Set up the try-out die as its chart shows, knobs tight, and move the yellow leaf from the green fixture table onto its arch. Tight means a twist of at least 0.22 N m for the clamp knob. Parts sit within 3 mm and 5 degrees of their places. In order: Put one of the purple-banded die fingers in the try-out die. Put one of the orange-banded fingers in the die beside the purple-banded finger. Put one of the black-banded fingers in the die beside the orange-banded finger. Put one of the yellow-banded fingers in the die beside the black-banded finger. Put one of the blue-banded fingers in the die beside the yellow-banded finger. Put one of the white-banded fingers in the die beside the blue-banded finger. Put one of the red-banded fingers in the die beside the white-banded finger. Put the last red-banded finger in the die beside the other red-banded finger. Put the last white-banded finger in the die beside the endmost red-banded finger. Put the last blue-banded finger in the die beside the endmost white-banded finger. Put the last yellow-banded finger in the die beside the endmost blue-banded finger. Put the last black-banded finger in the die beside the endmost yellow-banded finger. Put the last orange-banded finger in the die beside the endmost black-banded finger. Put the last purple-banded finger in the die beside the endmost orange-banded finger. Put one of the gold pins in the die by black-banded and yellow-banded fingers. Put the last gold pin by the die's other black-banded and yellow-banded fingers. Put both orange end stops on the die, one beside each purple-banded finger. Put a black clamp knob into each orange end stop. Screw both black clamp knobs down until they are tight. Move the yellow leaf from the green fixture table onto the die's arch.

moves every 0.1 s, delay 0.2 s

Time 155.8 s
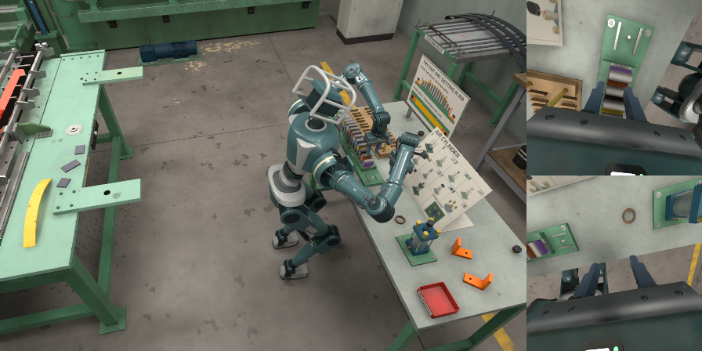C547 R638784508500600500523500403054e605761449 L635810578500600500402500479030e610739647

L537495538e499509517
L535496537e500510514
L528497528e501508509
L518498518e501504504
L509500509
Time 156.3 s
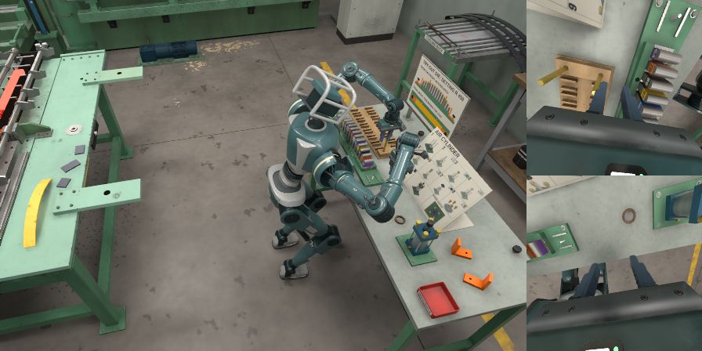C547 R638784508500600500523500403054e605761449 L655806598500600500402500479026e609743658

hold
hold
hold
L500507500
L500516500
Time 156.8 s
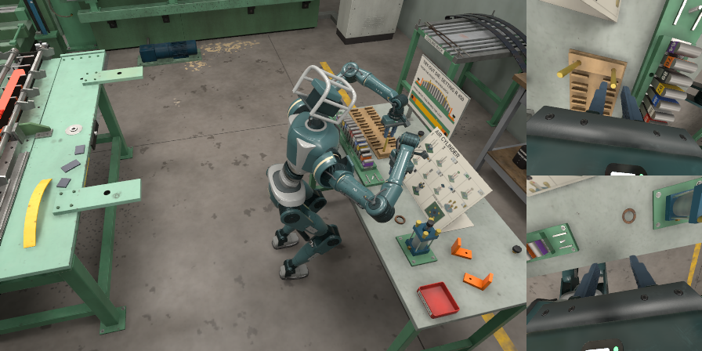C547 R638784508500600500523500403054e605760449 L660806603500600500402500479026e609745659

L500520501
L500518500
L500511500
hold
hold
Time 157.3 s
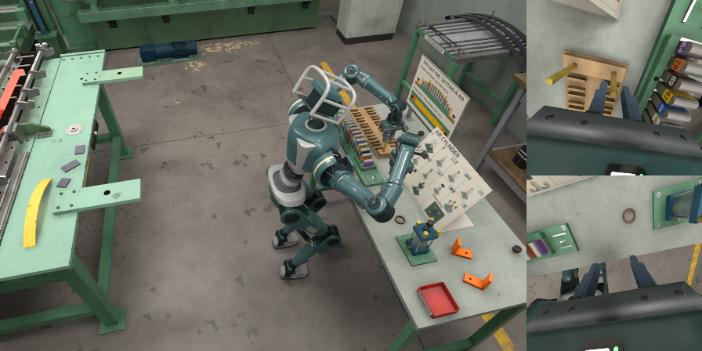C547 R639784508500600500523500403054e605760449 L660814603500600500402500479026e611748660

L500500500500500500474
hold
hold
hold
L500498500
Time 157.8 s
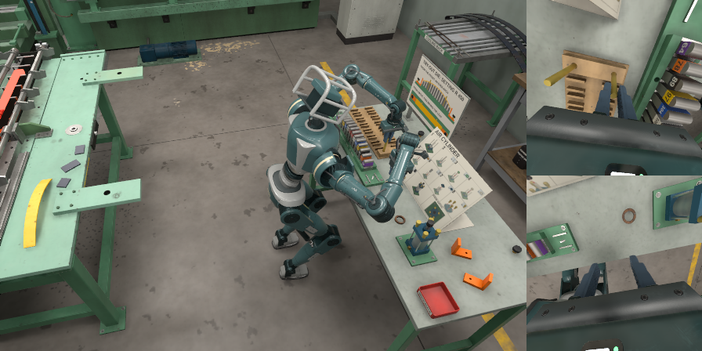C547 R638784508500600500523500403054e605760449 L660814603500600500402500479012e611748660

L500491500
L500483500
L499477500
L496474499
L485479495
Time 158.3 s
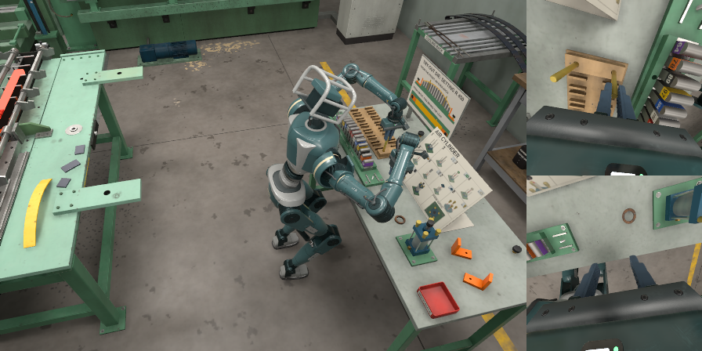C547 R639784508500600500523500403054e605760449 L660810603500600500402500479011e610747659

L472487490
L460494487e486485506
L455498486500500500500e485485505
L463501489e489490504
L476501492e494494502
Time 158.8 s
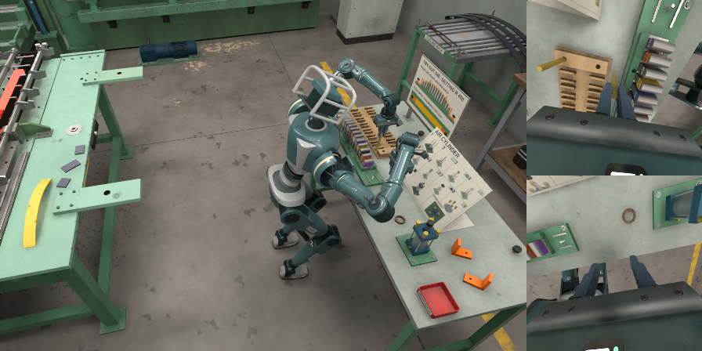C547 R639784508500600500523500403054e605760449 L646802599501600500402501479011e605740661

L489501496
hold
hold
hold
L500500499
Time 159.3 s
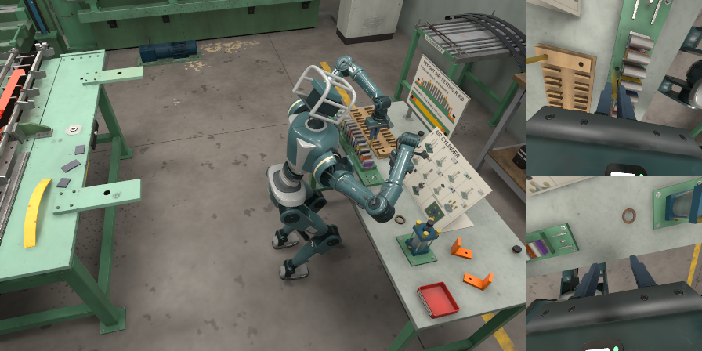C547 R639784508500600500523500403054e605760449 L637802596500600500402500479011e602737662

L499502498
L498504497
L497504497499500500500
L497504497
L498504498
L499505499
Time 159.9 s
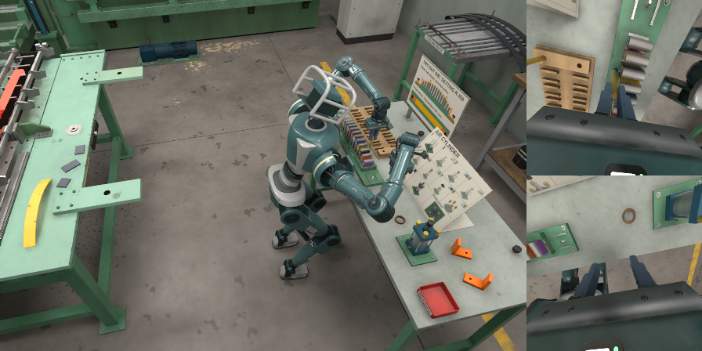C547 R639784508500600500523500403054e605760449 L636804595500600500402500479011e602738662

L500505499
L500505500
L500506500
L500506500
L500505500
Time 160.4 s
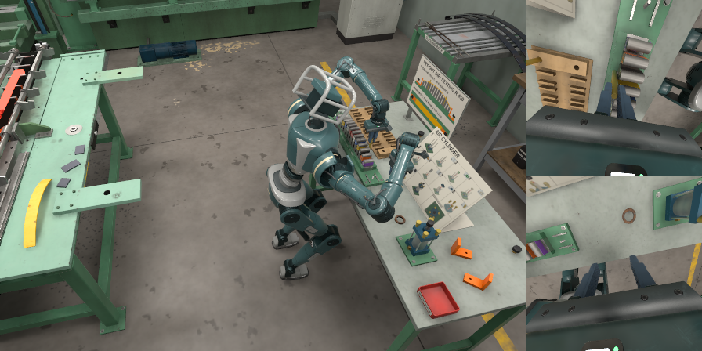C547 R638784508500600500523500403054e605760449 L636807594500600499402500479011e603738662

L500505500
L500505500
L500505500
L500506500
L500506500
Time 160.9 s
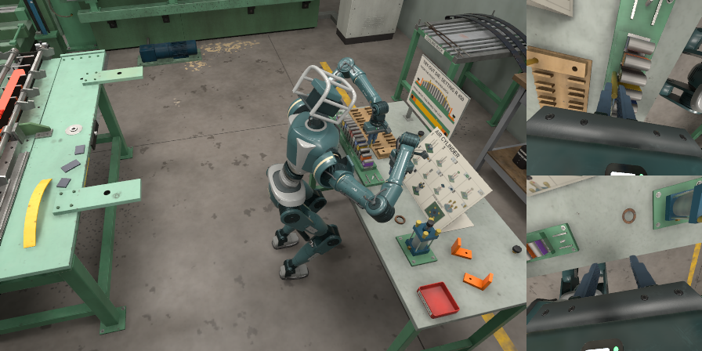C547 R638784508500600500523500403054e605760449 L636810594500600499402500479011e604740662

hold
L500502500
hold
hold
L500500500
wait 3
L500500500500500500513
hold
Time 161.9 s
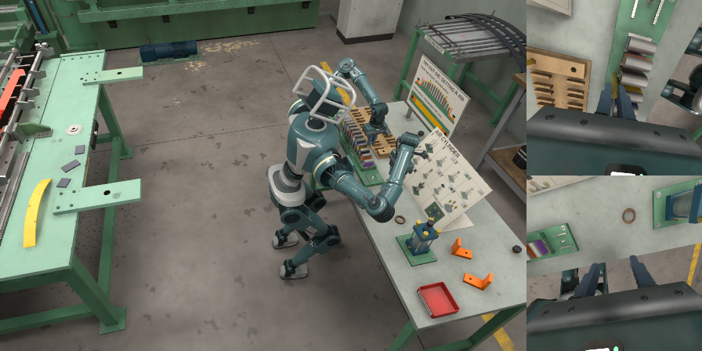C547 R638784508500600500523500403054e605760449 L636811594500600499402500479011e605740662

hold
hold
L500499500
L500494500
L501488500
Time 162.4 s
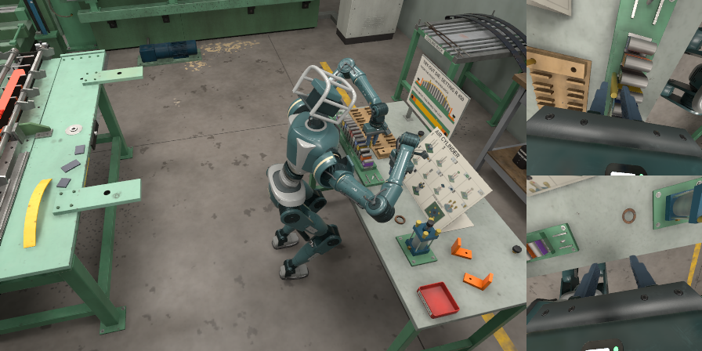C547 R638784508500600500523500403054e605760449 L636811594500600499402500479024e605740662

L501481500
L502478501
L510482503
L520489506500500500503
L533496510
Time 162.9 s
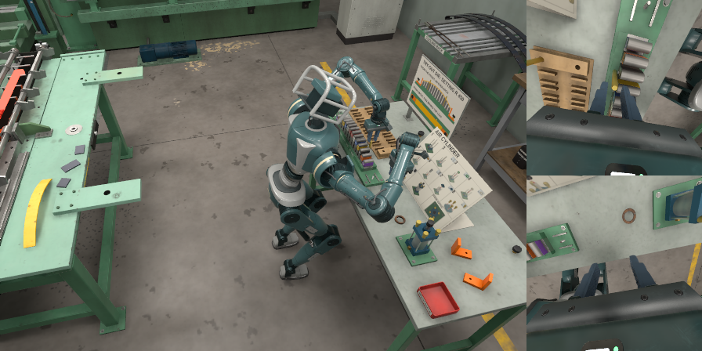C547 R638784508500600500523500403054e605760449 L636804594501600499402500479024e603738662

L542500513
L546504514e514511489
L547506514501500500500e515512487
L548507514e517515485
L547508514e517516483
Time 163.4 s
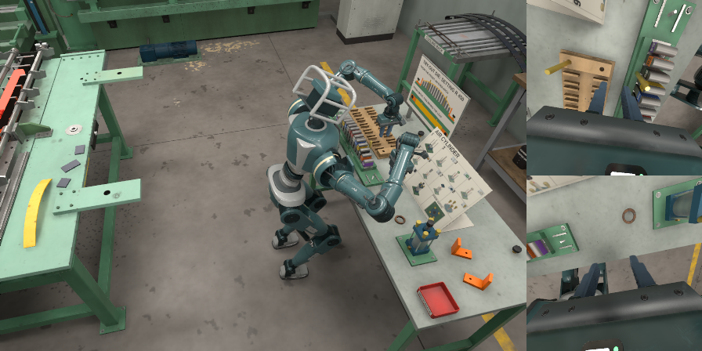C547 R639784508500600500523500403054e605761449 L654802600500600499402500479027e608742659

L545508514
L540506512
L529504509
L518503505
L508501502
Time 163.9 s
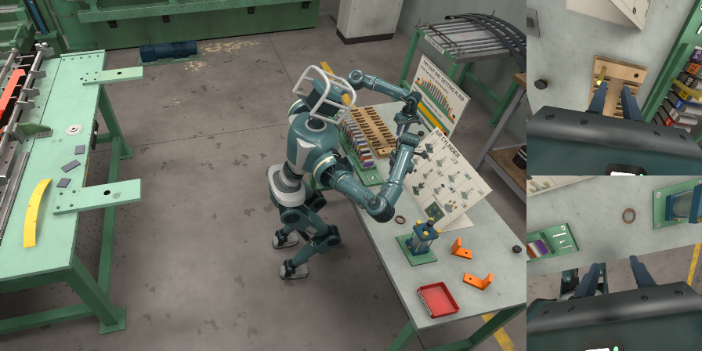C547 R639784508500600500523500403054e605760449 L679805607499600499402499479027e617751650

hold
hold
L500508501
L501517501501499499500
L500520500
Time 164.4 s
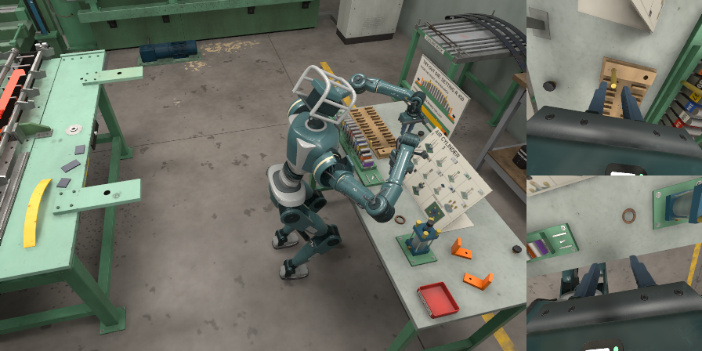C547 R638784508500600500523500403054e605760449 L683806608500600500402500479027e619754647

L500518499500500500500
L500511500
hold
hold
L500499500500500500473
